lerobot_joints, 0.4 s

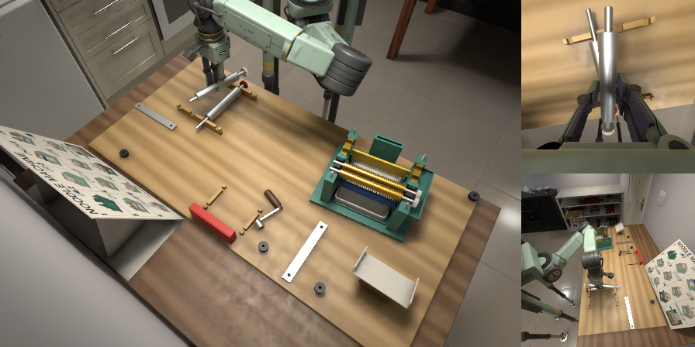R joints -20 106 62 128 62 101 -73, 445 -250 113, 4 -3 -100, -67 -74 -1, 27. Torso joints 588. Base. Camera 1195 -12 795, -54 -9 -83, -12 99 -3
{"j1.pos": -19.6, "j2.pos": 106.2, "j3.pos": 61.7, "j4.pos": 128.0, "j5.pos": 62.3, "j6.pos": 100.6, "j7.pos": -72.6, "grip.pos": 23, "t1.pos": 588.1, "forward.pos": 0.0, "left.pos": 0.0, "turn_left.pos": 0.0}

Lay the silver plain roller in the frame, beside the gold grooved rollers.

{"j1.pos": -41.2, "j2.pos": 106.3, "j3.pos": 53.5, "j4.pos": 129.1, "j5.pos": 59.6, "j6.pos": 104.0, "j7.pos": -38.6, "grip.pos": 0, "t1.pos": 587.6, "forward.pos": -0.1, "left.pos": 0.0, "turn_left.pos": 0.0}
